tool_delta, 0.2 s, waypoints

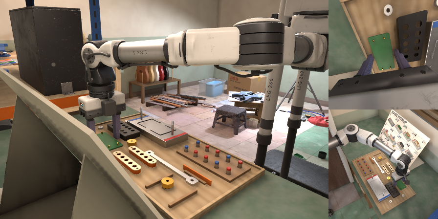R -158 294 620, 0 100 0, 77 0 64, 58. Camera 316, 0 32 95, 100 -1 0

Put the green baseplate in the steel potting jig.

R500500500500500500460
